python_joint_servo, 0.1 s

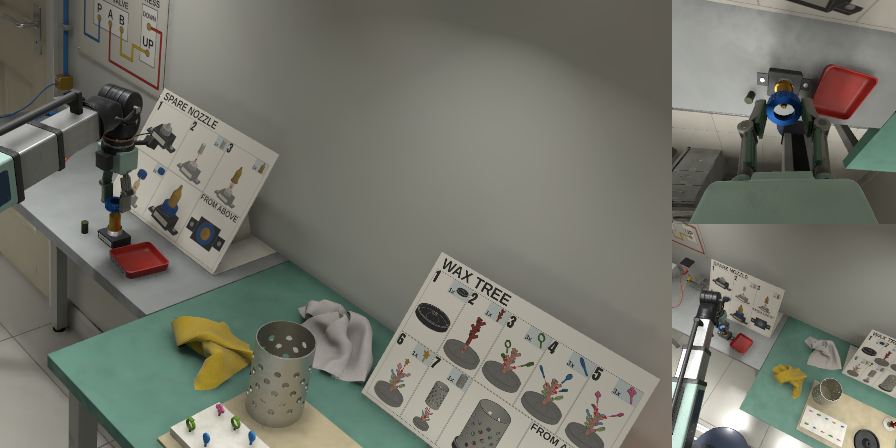R joints -21 95 93 93 0 -95 -169, 650 232 101, 0 0 -100, 17 -98 0, 44. Torso joints 599. Camera -167 -1031 922, 69 55 -47, 68 -71 17
arm.servo_j([-0.368, 1.665, 0.093, 0.093, 0.002, -1.661, -2.948])
arm.gripper.move(0.044)
torso.move(0.599)

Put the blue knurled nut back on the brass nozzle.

arm.servo_j([-0.369, 1.654, 0.092, 0.092, 0.002, -1.651, -2.946])
arm.gripper.move(0.030)
